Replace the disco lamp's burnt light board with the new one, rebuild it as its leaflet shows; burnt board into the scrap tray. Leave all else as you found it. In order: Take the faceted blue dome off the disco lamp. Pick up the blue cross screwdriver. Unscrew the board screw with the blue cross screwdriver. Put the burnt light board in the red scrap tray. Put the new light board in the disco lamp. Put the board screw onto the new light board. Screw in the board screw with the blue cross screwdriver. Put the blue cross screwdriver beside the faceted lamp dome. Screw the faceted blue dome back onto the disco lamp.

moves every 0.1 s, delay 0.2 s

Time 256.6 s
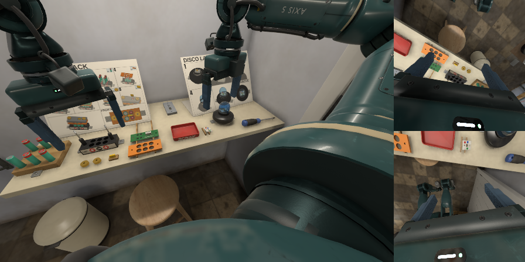C541 R520549338500600500577500564110e591504315 L444551301500600500423500437110e403507239 E461541

hold
R500497500 L500497500
R500491500e500491500 L500491500e500491500
R500483500e500482500 L500483500e500482500
R500477500e500477500 L500477500e500478500
R500473500e499477499 L500474500e501477500
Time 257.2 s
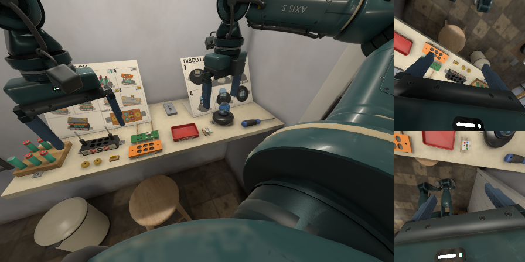C541 R520549338500600500577500564110e591505314 L444551301500600500423500437110e403508239 E461541

R500476500e500479499 L500477500e501479500
R500482500e500481500 L500481500e500481500
R500482500e500481500 L500481500e500481500
R500483500e500482501 L500483500e499482500
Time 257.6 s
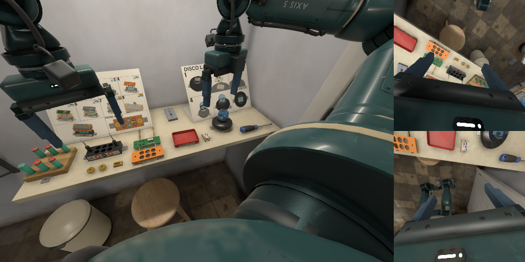C541 R520547338500600500577500564110e591504314 L444549301500600500423500437110e403507239 E461541

R500489500e501486501 L500490500e498485500
hold
hold
L500500500
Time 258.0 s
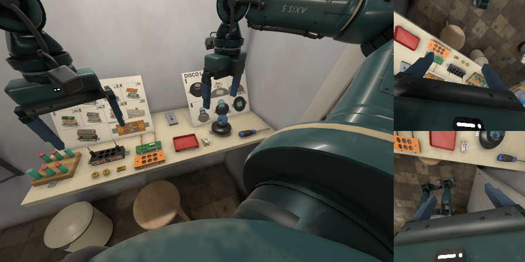C541 R520549338500600500577500564110e591504315 L444551301500600500423500437110e403507239 E461541

hold
hold
B499502500
R500500500 B496507500
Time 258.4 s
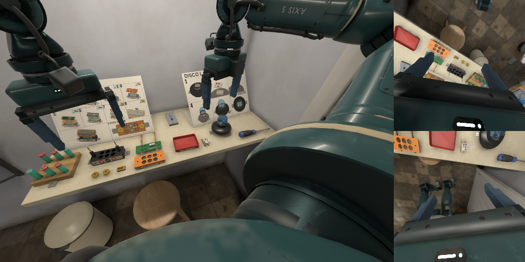C541 R520549338500600500577500564110e591504315 L444551301500600500423500437110e403507239 E461541

B493515500
B489522500
B487527500
B485530500
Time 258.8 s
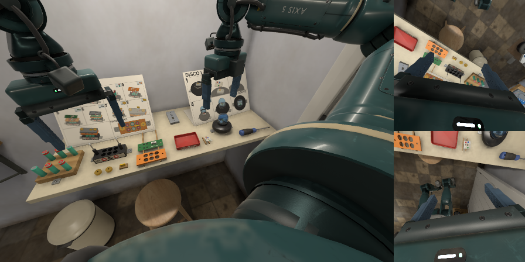C541 R520549338499600500577500564110e592504316 L444551301500600500423500437110e403507240 E461541

B485531500
B485531500
B486527500
B489522500
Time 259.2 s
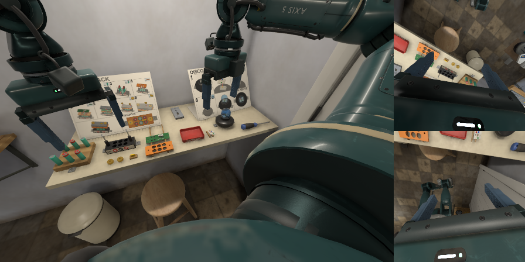C541 R520549338500600500577500564110e592504316 L444551301500600500423500437110e404507240 E461541

B493515500
B496508500
hold
hold
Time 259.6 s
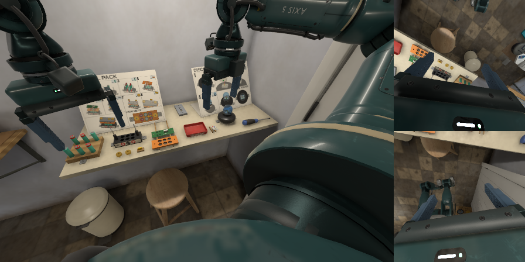C541 R520549338500600501577500564110e592504315 L444551301500600501423500437110e403507239 E461541

hold
hold
hold
hold
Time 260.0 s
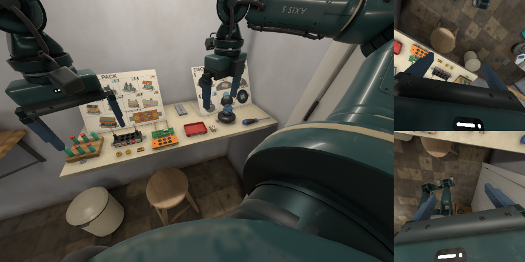C541 R520549338500600500577500564110e591504314 L444551301500600500423500437110e403507238 E461541

hold
R500504494495507499460 L491510499501495489480
R499508486490515499460 L481521498503489476500
R497513478484524498460 L472530495506481465500
R497516473479530498460 L469534493507475459500
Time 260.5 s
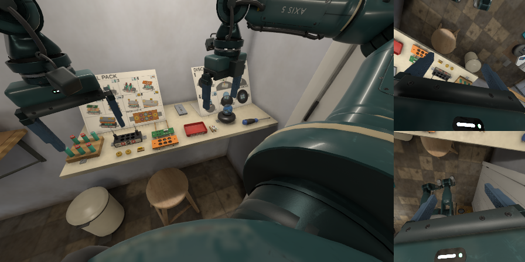C541 R520550337500600497579502561108e591504315 L443553301506600501424505435110e399509237 E461541

R496517471475534498466 L471531492508470458500
R494516470472535498500 L473524492509467460500e475552429
R492515471471534498500 L474514492508466464500
R489513473470533499500e513530503 L475506493507466466500
